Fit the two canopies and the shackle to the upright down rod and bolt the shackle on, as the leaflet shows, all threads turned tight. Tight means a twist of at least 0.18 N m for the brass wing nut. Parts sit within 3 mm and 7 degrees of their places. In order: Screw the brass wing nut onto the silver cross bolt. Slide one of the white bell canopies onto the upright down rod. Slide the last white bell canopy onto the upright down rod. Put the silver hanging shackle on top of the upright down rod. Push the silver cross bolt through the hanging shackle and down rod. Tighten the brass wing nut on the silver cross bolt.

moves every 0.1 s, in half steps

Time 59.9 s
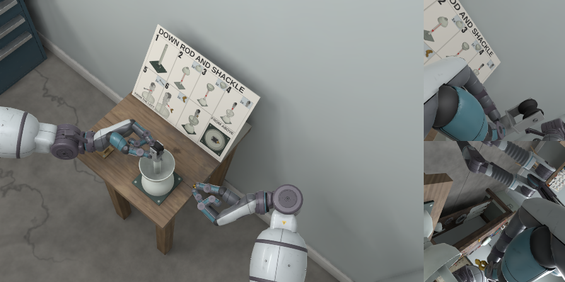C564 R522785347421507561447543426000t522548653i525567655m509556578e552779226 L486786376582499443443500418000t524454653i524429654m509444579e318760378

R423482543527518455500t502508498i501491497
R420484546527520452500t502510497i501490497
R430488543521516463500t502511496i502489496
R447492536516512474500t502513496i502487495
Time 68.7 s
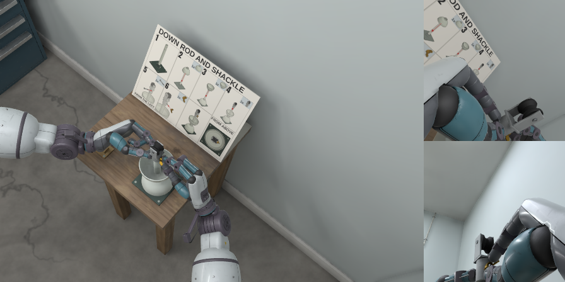C564 R499785367424493564526406522000t521544653i525572653m509554589e532806219 L486786376582499443443500418000t522453652i525429654m509444579e318760378

R502502501500502503500t502510497i501493498m500500496
Rt502506498i501496499m500500496
R503500500516502487500t501502500i500501500m500500496
R508500496550502458500t501500500
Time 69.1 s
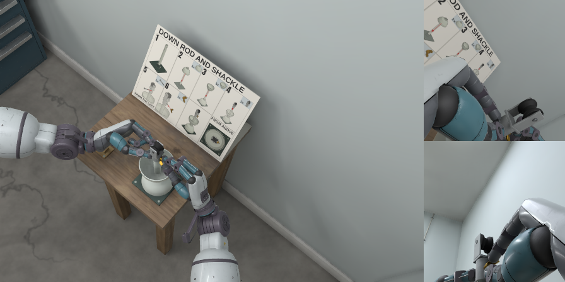C564 R500785367424493565525405518000t521545652i525571654m509555584e531806219 L486786376582499443443500418000t522454652i525429654m509444579e318760378

R511500493579500436500m500501500
R512500495594498425500m500500502
R511498496595498423500t499496501i499503501m500500509
R511496493594498422500
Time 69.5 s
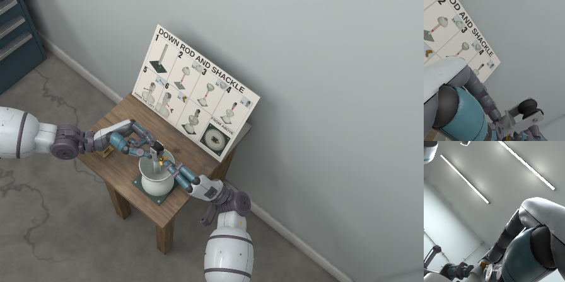C564 R502785365422492562478411461000t522545652i524573654m509554586e532802238 L486786376582499443443500418000t522454652i525429654m509444579e318760378

R509496492592498420500m500500506
R507496495593498419500e537432552
R503496500593498419500m500500501e541436532
R500496500593498419500
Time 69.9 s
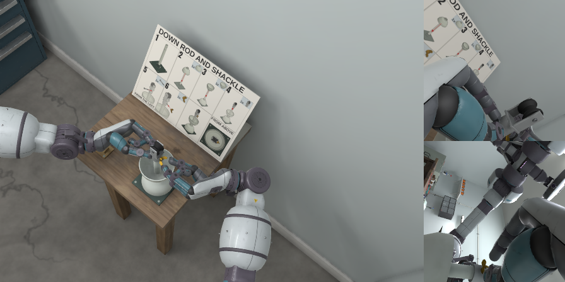C564 R503785364419496558444474421002t521542653i524575655m509554592e538791248 L486786376582499443443500418000t522453652i525429654m509444579e318760378

R501498498592498420500
R503494497592500420500
R501494496592500420500
R498498496592502420500
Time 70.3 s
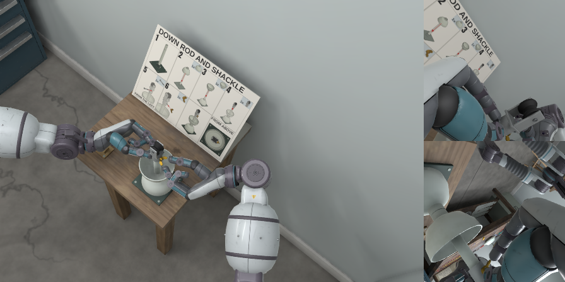C564 R503784364419503558453556431003t521542653i524575655m509554592e545784241 L486786376582499443443500418000t522453652i525429654m509444579e318760378

R500500497592502423500
R500500497592502423500
R494500501576502436500
R481498510543502463500
